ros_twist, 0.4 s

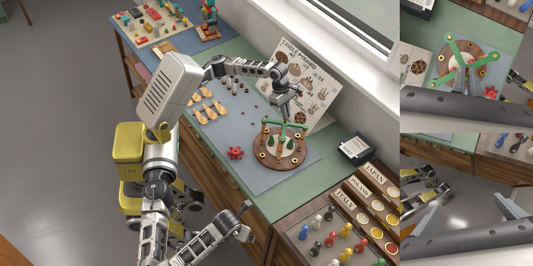R 304 -334 290, 17 30 -94, 87 -50 0, 110. L 559 198 257, 24 -29 -93, -78 -63 0, 7. Base. Camera 225 -881 1508, -2 62 -78, 100 -1 -4

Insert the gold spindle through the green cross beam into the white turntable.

right_twist: {linear: {x: 0.000, y: 0.000, z: 0.000}, angular: {x: 0.00, y: 0.00, z: 0.00}}
right_gripper: {position: 0.110}
left_twist: {linear: {x: 0.000, y: 0.000, z: -0.001}, angular: {x: 0.00, y: 0.00, z: 0.00}}
left_gripper: {position: 0.034}
cmd_vel: {linear: {x: 0.000, y: 0.000}, angular: {z: 0.000}}
